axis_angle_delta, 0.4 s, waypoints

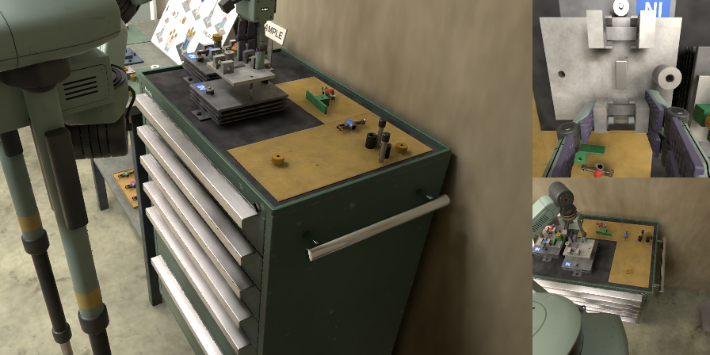R 635 26 118, 0 0 -100, 18 98 0, 51. Base. Camera -111 -817 545, 57 60 -56, 74 -67 5

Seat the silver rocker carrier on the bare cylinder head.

position: 0.0 0.0 -0.7; rotation: 0.33 0.93 0.17 0.3; gripper: 4.0
base: 0.0 0.0 0.0
